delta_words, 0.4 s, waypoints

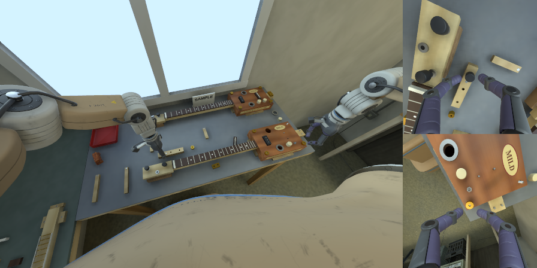R 506 542 318, 0 100 0, 21 0 98, 25, tips 0 -21 146, 0 21 146. L -200 598 276, 0 100 -1, -64 1 76, 31, tips 0 24 146, 0 -24 147. Base. Head -14 57. Camera 646, 0 84 54, 100 0 0

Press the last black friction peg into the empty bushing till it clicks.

R open 1t500500500i500500500 L right 1 down 8 tipaway 0 close 16t500491500i500509500 B500500500 E500500
